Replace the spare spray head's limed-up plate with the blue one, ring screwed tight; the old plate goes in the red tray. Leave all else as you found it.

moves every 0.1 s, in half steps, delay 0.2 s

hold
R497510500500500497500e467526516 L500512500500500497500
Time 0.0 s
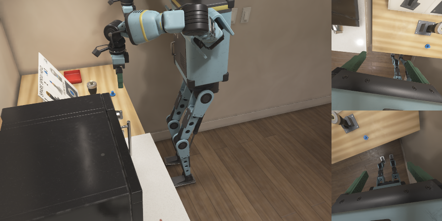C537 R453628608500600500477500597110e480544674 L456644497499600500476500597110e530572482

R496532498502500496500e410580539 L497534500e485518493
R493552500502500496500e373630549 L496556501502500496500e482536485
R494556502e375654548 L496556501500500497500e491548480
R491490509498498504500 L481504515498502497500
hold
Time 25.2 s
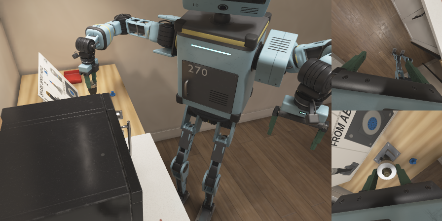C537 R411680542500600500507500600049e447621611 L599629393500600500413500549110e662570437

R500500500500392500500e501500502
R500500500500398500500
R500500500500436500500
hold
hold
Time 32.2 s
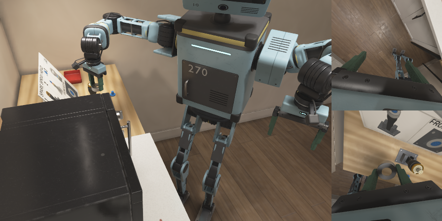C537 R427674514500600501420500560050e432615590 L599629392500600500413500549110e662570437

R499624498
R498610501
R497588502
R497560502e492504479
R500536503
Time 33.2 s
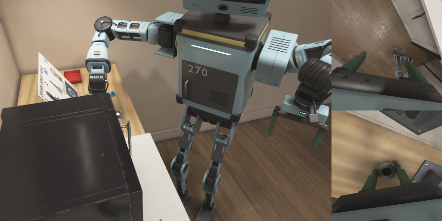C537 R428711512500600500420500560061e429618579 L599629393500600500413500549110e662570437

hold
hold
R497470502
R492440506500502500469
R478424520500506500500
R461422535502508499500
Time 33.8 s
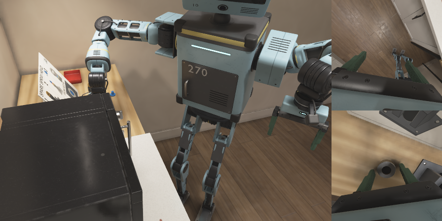C537 R427703513499600500421500561051e430617583 L599629393500600500413500549110e662570437

R447422547502510499500
R440424554500510500500
R445424561500510500500
R455424565500512500500
R475428573500512500500e538514554
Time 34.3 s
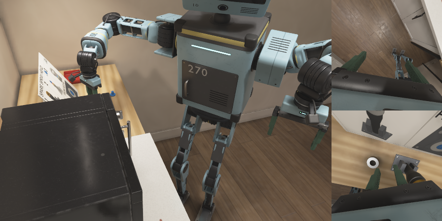C537 R414684525500600500426500567037e437616598 L599629393500600500413500549110e662570437

R493436578502510499500
R505472563502508499500
R504514541
R501536519501502502500
R501538504
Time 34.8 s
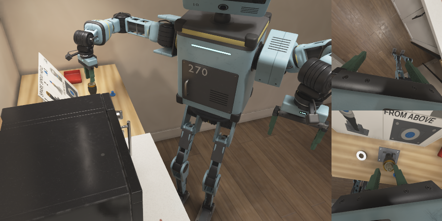C537 R411673542500600500432500573037e447619610 L599629393500600500413500549110e662570437

R500522500
R500508500
hold
R500500500500500500463
hold
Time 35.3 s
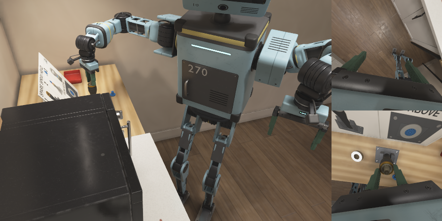C537 R411678543499600500432500574037e447619611 L599629393500600500413500549110e662570437

hold
hold
hold
hold
R491474511500508500500
R479454529500518500500e510506510
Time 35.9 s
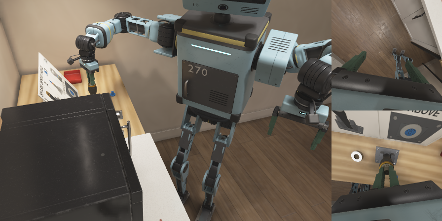C537 R411678542499600500432500573014e447619611 L599629393500600500413500549110e662570437

R454474564500536500500e522514521
R439512587500550500500e527512525
R431534600502558499500e525510522
R428532599500558500500e515502514
R431534600500558500500e507502507
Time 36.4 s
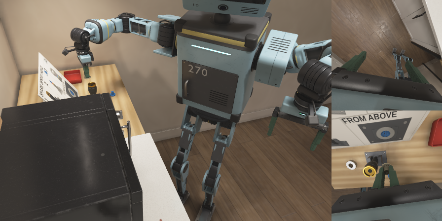C537 R398676560500600500462500593014e452622616 L599629393500600500413500549110e662570437

R429534598501558502500e500504500
R429534598501558502500e491506491
R429534598501558502500e484502484
R429534598501556502500e476500476
R432532591501554502500e466498465
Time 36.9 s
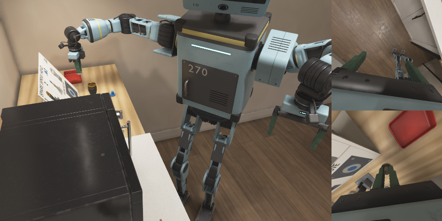C537 R380685587501600500516500599014e451622615 L599629393500600500413500549110e662570437

R444540573500544500500e459500455
R459550553500532500500
R476544529501518502500
R490534510
R497520500
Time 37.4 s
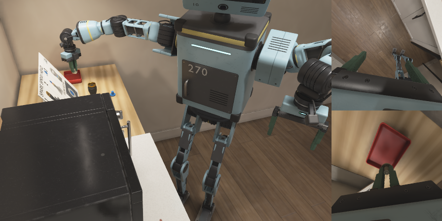C537 R367696605501600500550500587014e442623604 L599629393500600500413500549110e662570437

R499508498501500502500
hold
R500500500
R500502500
R502524499
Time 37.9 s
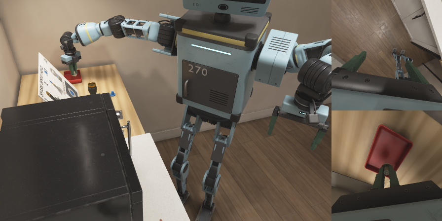C537 R366699605499600500550500587014e441623603 L599629393500600500413500549110e662569438

R500546497499500498500
R497540500e472488463
R494522502e474476462
R498520501500500500518e478482464
R502516499e486492476
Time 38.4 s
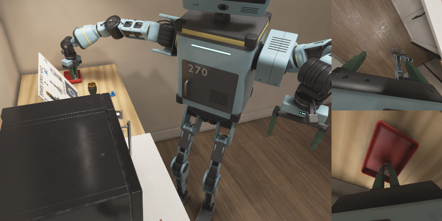C537 R366707605500600500550500587014e436621596 L599629393500600500413500549110e662570437

R500508500
hold
R499502498
hold
hold
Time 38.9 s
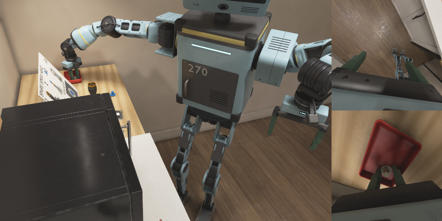C537 R366709605500600500550500586032e434620593 L599629393500600500413500549110e662569438

hold
R504480499
R508458497
R508448497500500500508
R525460487e535482551
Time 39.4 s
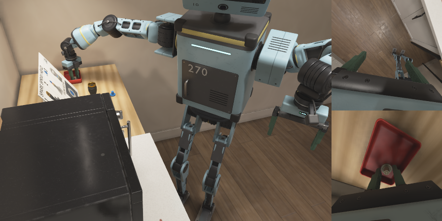C537 R367705604500600499550500586032e438619599 L599629393500600500413500549110e662569438

R549474473
R561480465
R571482458500500500500
R587488449
R598492444500500500500e556480549
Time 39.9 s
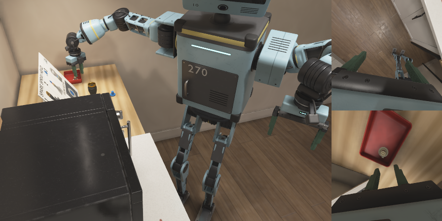C537 R382697596500600500550500587040e450614614 L599629393500600500413500549110e662570438

R606492438e554484543
R611492435e548482534
R613492435e541480527
R613494435e534484520
R611494435e525486514
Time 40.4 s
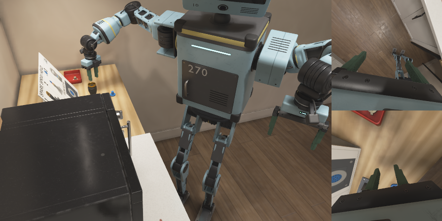C537 R408694580499600500550500587040e463608625 L599629393500600500413500549110e662570437

R599504443e516492509
R567522460
R535538480
R514540492
R503530498
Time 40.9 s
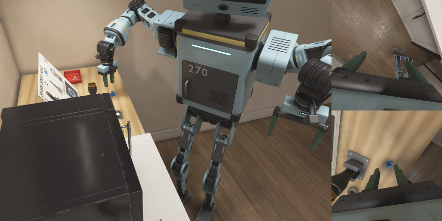C537 R429697568500600500550500587040e466606626 L599629393500600500413500549110e662570437

R500514500
hold
hold
hold
R507518500
R514534500501500502500e491512494
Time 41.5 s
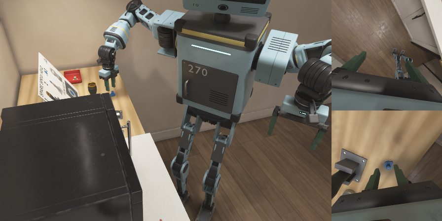C537 R429701568500600500550500587040e464607625 L599629393500600500413500549110e662570437

R512540499
R504534499
R501522502
hold
hold
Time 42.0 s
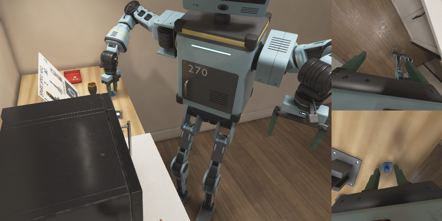C537 R432709568500600500550500587040e461609623 L599629393500600500413500549110e662570437

R500498500500500500461
hold
hold
hold
hold
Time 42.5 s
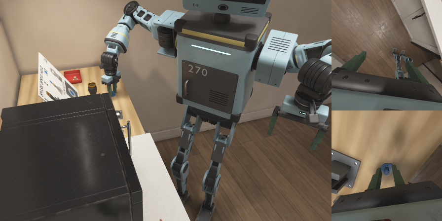C537 R432710568500600500550500587016e461609623 L599629393500600500413500549110e662570437

hold
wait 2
R500470500
R500438493500506500500e526488516
R501422470500526500500e514496510
R497418446500548500500e492506496
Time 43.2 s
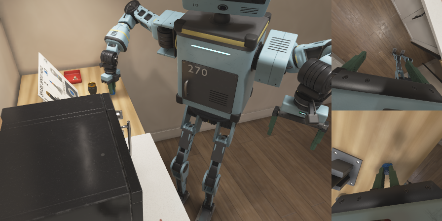C537 R431703567500600500552500586014e464607625 L599629393500600500413500549110e662570437

R484418431502570499500e469514480
R470420426500584497500e454518469
R449420433500590500500e449516462
R433420446498590501500e451510461
R430426456500586500500e451508458
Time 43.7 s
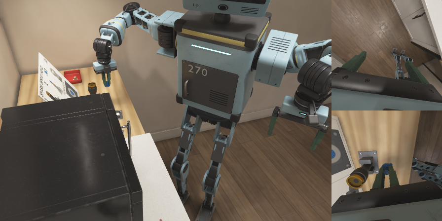C537 R425681551500600501593500537014e456610620 L599629392500600500413500549110e662570438

R435434463500576500500e456506458
R456472475500552500500
R476506487500528503500
R489522495500510503500
R497524500500502500500
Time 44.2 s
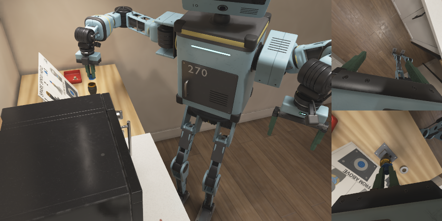C537 R411670542500600500598500480014e447611611 L599629392500600500413500549110e662570437

R500520500
R500514500
R500508500
hold
hold
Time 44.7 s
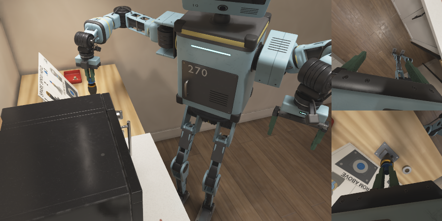C537 R411674542500600500598500479014e447611611 L599629393500600500413500549110e662570437

hold
R502508499
R502516499
R500520500
R500518500498498501500
R500510500
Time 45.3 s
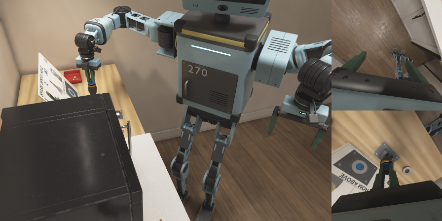C537 R411676542500600500598500479014e446611610 L599629393500600500413500549110e662570437

R500502500500500500500
hold
hold
R500502500500500500522
hold
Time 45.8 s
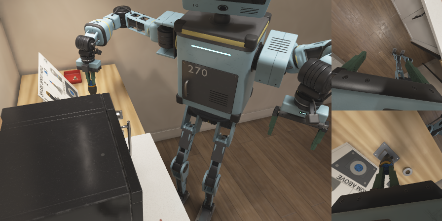C537 R411678542500600500598500479014e446611610 L599629393500600500413500549110e662570437

hold
hold
R502480499500496500540
R504448495500490500500
R512454479500468500500
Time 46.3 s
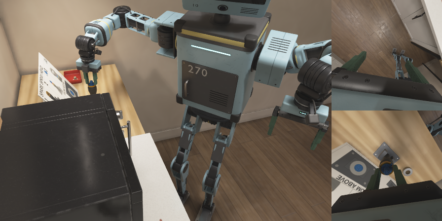C537 R411678542500600500598500480042e446611610 L599629393500600500413500549110e662570437

R523500457500434500500e480508478
R531538439500408500500e468512461
R534552433500400500500
R535556434500398500500
R537554435500398500500
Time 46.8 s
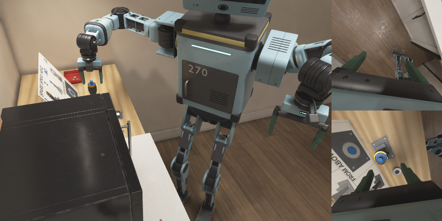C537 R417676532500600500594500533076e441612604 L599629393500600500413500549110e662570437

R537554435500400500500
R536556436500402500500
R527556447500420500500
R517556469500452500500
R508550487498478501500
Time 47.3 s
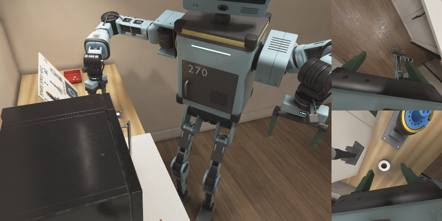C537 R426692515500600500529500596076e432616588 L599629393500600500413500549110e662570437

R502540496498492501500
R500524500
R500510500
R500502500
hold
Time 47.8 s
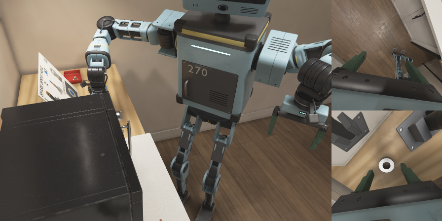C537 R428702512500600500513500599076e430619584 L599629393500600500413500549110e662570437

hold
R500518500500500500491
R500536497
R500542497
R499534498
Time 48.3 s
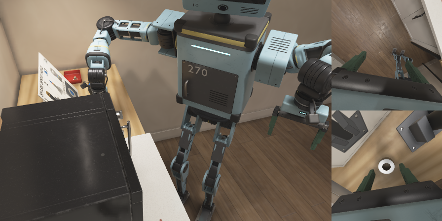C537 R428706512500600500514500599067e430620583 L599629393500600500413500549110e662570437

R500520500
hold
hold
R500500500500500500470
hold
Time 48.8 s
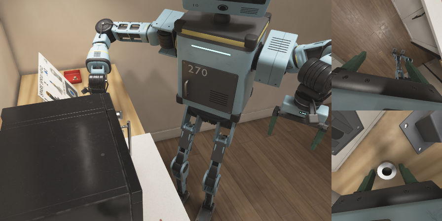C537 R428711512500600500514500599067e429621581 L599629393500600500413500549110e662570437

hold
hold
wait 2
R500466503
R499432508500496500500
R496412529500480500500
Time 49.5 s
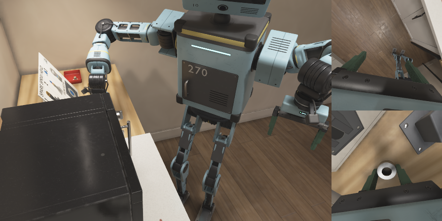C537 R428710512500600500514500599050e430620582 L599629393500600500413500549110e662570437

R495410555502462499500
R490408573502450499500e542472588
R487410582502442499500
R478410581502440499500
R468412576502440499500
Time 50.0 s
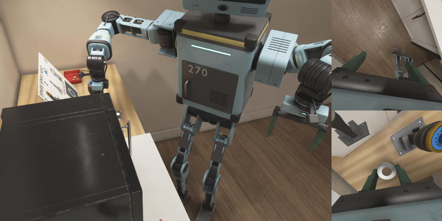C537 R426686524500600500483500599050e439613601 L599629393500600500413500549110e662570438

R450414562500442500500
R438424548500446500500
R446464531502460499500e502506503
R465504517502478499500
R483522507501490502500
